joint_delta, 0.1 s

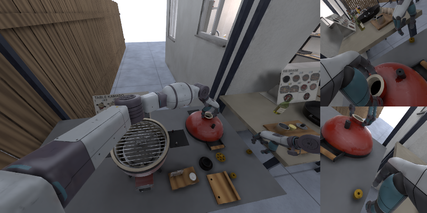R joints 96 78 -105 92 97 -24 -18, 657 -541 81, 1 -1 -100, 91 40 1, 27, tips 21 25 153, 22 91 155, 9 54 93. L joints 91 5 -80 60 80 -51 -19, 817 -228 145, 0 1 -100, -38 93 1, 59, tips 21 -18 153, 35 -98 154, 9 -97 154. Torso joints 498. Base. Head 12 41. Camera 187 17 733, 74 15 -66, 20 -98 0

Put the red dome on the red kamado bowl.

R501503500505495500504501t500500500i500500500m500499499 L508508504520497490513485t505449484i497527494m499525493 B500500500 E499500
